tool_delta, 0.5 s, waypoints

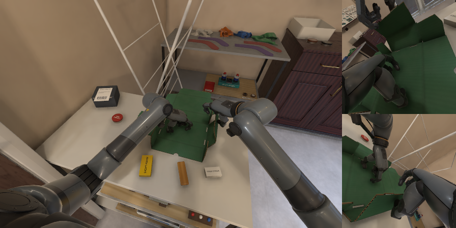R 183 466 454, -1 95 33, -56 -27 78, 25, tips 17 18 107, 27 75 109, 6 44 75, -13 40 67. L 40 578 474, 2 100 0, -95 2 -30, 34, tips 17 -12 111, 27 -82 113, 6 -44 75, -13 -40 67. Base. Head 17 45. Camera 1384, 0 70 71, 100 0 0

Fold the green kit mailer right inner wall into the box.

R509502470503501497498t500499500i500496500m500499500r500500500 L500501515498500500504t500501502i501493502m500500500r500500499
